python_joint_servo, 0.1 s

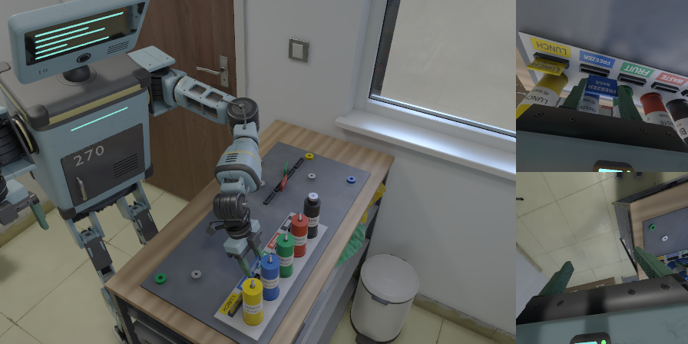R joints 125 68 -80 117 -73 108 -137, 375 -333 358, 9 1 -100, -17 99 -1, 110. L joints 100 19 -102 74 71 -71 77, 609 127 82, 30 9 -95, -29 96 0, 53. Torso joints 490. Base. Camera 1141 -373 1025, -55 54 -64, 70 72 0
right.servo_j([2.180, 1.179, -1.399, 2.047, -1.267, 1.884, -2.385])
right.gripper.move(0.110)
left.servo_j([1.746, 0.338, -1.781, 1.288, 1.247, -1.242, 1.339])
left.gripper.move(0.053)
torso.move(0.490)
base.move(0.000, 0.000, 0.000)

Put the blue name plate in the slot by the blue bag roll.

right.servo_j([2.181, 1.177, -1.398, 2.047, -1.266, 1.884, -2.383])
left.servo_j([1.720, 0.281, -1.775, 1.203, 1.236, -1.215, 1.300])
left.gripper.move(0.049)
